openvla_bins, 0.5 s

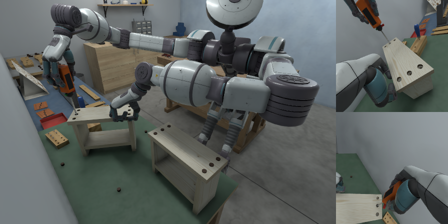R -418 -131 705, -1 84 55, -32 52 -79, 36, tips 20 31 153, 30 88 154, 6 89 154. L -189 44 774, 0 85 53, 99 -8 12, 6, tips 24 -39 133, 26 -77 135, 9 -54 93. Base. Camera 646, 0 -85 -53

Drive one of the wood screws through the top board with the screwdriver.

128 132 130 128 128 128 46 128 128 128 128 128 128 128 128 128 128 128 128 128 128 128 12 128 128 128 128 128 128 128 128 128 128 128 128
